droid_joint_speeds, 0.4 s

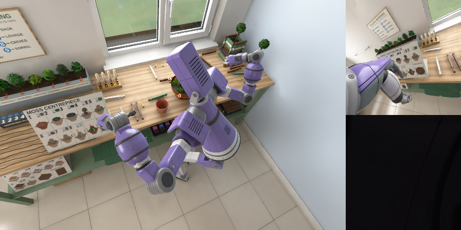R joints -25 26 135 121 126 -106 -78, 63 -483 1092, 48 -53 -71, 74 67 0, 15, tips 15 26 124, 15 66 125, 6 45 62, -10 43 56. L joints 53 105 11 112 106 -78 17, 421 371 1133, 0 1 -100, -99 15 0, 33, tips 15 -14 124, 15 -80 125, 7 -44 74, -10 -40 66. Torso joints 348. Base. Camera 21 638 1947, 17 -51 -84, -89 -45 9

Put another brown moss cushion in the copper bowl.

[0.00, 0.00, 0.00, -0.01, 0.00, -0.01, -0.01, 1.00, 0.000, 0.000, 0.000, 0.000, 0.000, 0.000, 0.000, 0.000, 0.000, 0.000, 0.000, 0.000, 0.02, -0.01, -0.01, 0.01, 0.00, -0.01, 0.00, 0.66, 0.000, 0.000, 0.000, 0.000, 0.000, 0.000, 0.000, 0.000, 0.000, 0.000, 0.000, 0.000, 0.000, 0.117, 0.171, -0.088]
